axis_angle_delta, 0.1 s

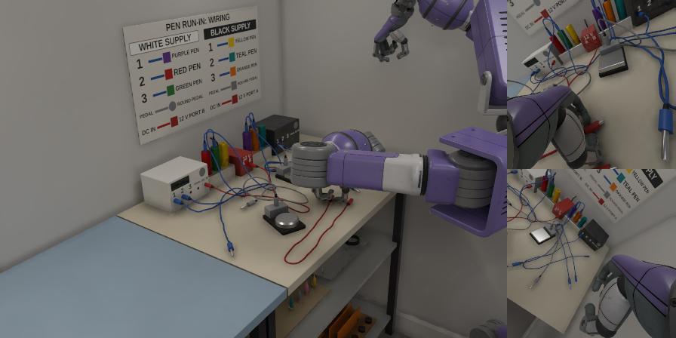R 598 -147 1158, -22 -27 -94, 90 30 -30, 13, tips 17 27 106, 18 67 107, 6 43 74, -10 40 66. L 537 154 795, 5 -6 -100, -81 -59 0, 11, tips 17 -28 106, 17 -66 107, 6 -43 75, -10 -40 66. Base. Camera -411 999 1456, 78 -48 -40, -54 -84 -5

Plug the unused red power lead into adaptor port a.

right position: 0.0 0.0 0.0; gripper: 1.3; thumb: 0.0 0.0 0.0; index: 0.0 0.0 0.0; middle: 0.0 0.0 0.0; ring: 0.0 0.0 0.0
left position: 0.0 0.0 -0.2; rotation: 0.45 0.84 -0.30 0.1; gripper: 0.6; thumb: 0.0 -0.5 0.1; index: 0.0 0.4 0.1; middle: 0.0 0.0 0.0; ring: 0.0 0.0 0.0
base: 0.0 0.0 0.0
